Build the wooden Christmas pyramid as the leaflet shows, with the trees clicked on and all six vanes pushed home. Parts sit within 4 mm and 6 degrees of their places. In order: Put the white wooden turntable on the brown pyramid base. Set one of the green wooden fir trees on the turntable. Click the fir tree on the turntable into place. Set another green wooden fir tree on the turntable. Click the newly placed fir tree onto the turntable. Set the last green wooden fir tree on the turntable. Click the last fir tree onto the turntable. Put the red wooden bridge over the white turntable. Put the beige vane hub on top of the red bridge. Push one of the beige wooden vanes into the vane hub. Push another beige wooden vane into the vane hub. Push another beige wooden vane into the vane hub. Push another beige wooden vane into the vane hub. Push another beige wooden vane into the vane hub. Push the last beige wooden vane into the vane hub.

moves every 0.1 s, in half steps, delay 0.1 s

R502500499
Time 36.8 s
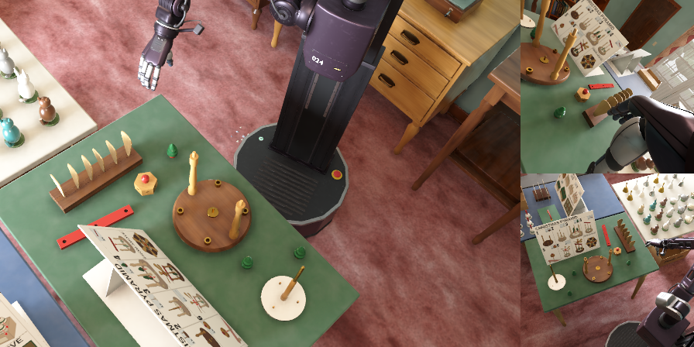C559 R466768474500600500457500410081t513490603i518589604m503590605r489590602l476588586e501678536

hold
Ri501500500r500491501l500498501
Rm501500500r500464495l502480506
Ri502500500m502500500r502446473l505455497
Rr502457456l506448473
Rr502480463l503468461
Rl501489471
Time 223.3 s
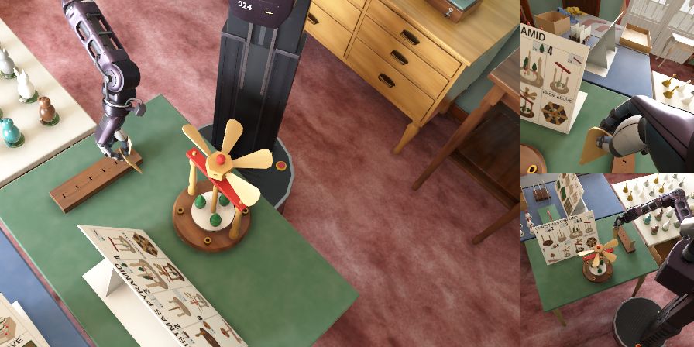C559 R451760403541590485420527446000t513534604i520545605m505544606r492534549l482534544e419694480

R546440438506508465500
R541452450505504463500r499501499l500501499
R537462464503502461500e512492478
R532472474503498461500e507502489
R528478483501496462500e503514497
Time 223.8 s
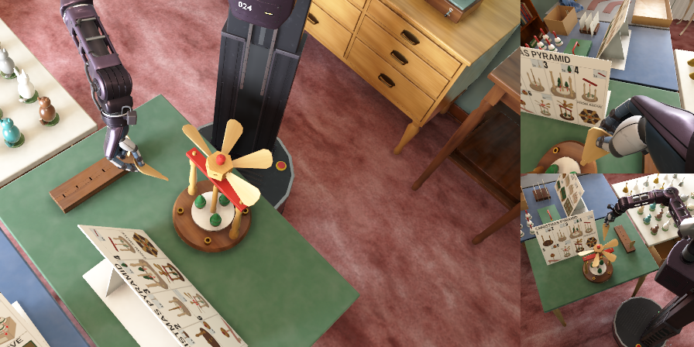C559 R462747390566574486430553451000t513534604i520545605m505544605r491535547l482535543e424690470

R524488491501494462500e501522502
R522494496500494460500
R520496498500492460500
R520496498501492462500
R520498498501492462500
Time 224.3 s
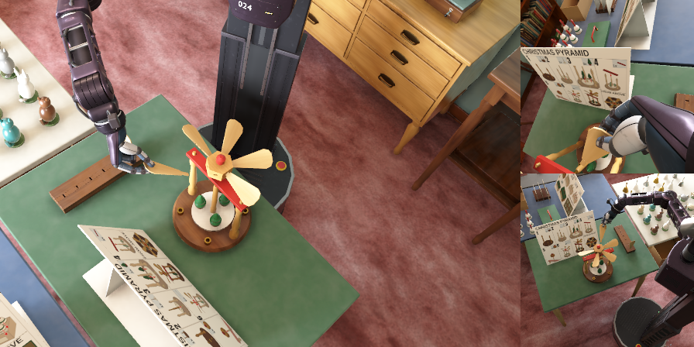C559 R468744388588548491455573449000t513534604i520546605m505544605r491535547l482535543e425696470

R522498497499492463500
R521498500500494465500
R521498500500494471500
R513498502499496484500
R507498502500498494500t500509497r500501499
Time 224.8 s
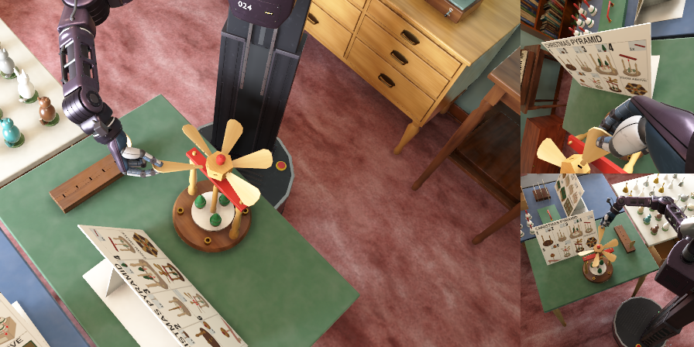C559 R473743387598520497481583447000t513534604i520546605m505544605r491535547l482535543e427705469

hold
hold
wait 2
R505500503
hold
R505500503
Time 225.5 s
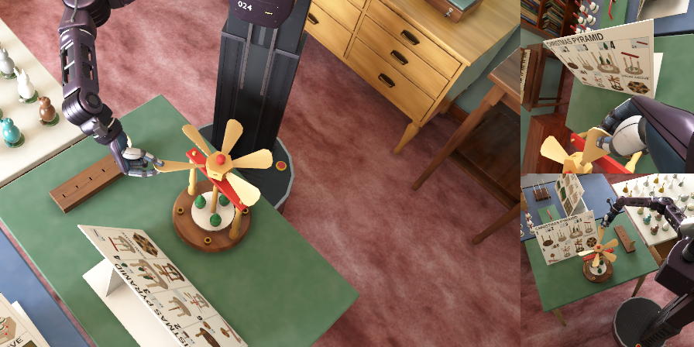C559 R473743387598519497482583447000t513533604i520545605m505544605r491536547l482535543e428706469

R503500503
hold
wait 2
R504500501494500500500
R504500501487500500500
R507502502489500499500
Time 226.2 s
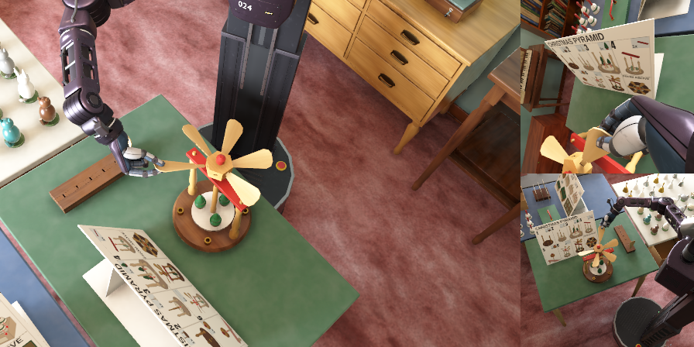C559 R474743387598519497483582445000t513533604i520545605m505544605r491536547l482535543e427706469

R509500503
R511500503
R511500503
R511502503
R510502505
